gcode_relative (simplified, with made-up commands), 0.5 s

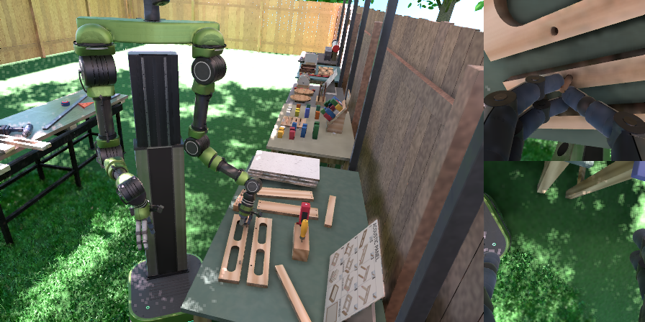R 424 -93 989, 33 9 -94, 92 -27 29, 126, tips 0 -75 146, 12 74 147, -12 74 147. L 227 389 827, -28 14 -95, 63 -72 -29, 0, tips 0 7 144, 12 -9 147, -12 -2 144. Base. Camera 1468 -78 1867, -84 29 -46, 30 95 6

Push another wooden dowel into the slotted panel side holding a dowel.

T1 G91 G1 X-0.2 Y-0.4 Z0.1
T2 G91 G1 X0.4 Y0.1 Z-7.5
